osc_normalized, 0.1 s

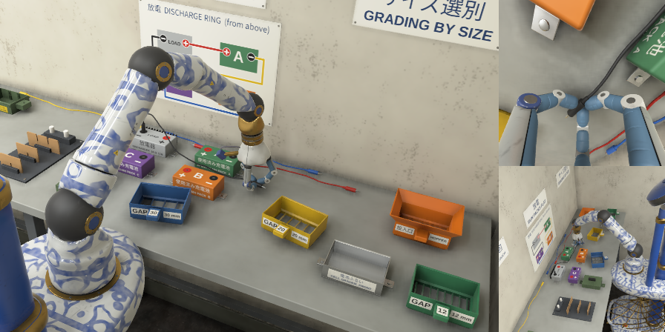R 553 -221 863, 6 -12 -99, 100 -4 7, 9, tips 0 -15 131, 10 7 131, -8 7 131. Base. Camera -572 -617 1690, 79 30 -54, 39 -92 6

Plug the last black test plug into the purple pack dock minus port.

[0.000, -0.001, 0.064, 0.000, 0.000, 0.000, 1.00, 0.000, 0.000, 0.000, 0.000, 0.000, 0.000, 0.000, 0.000, 0.000, 0.000, 0.000, 0.000]
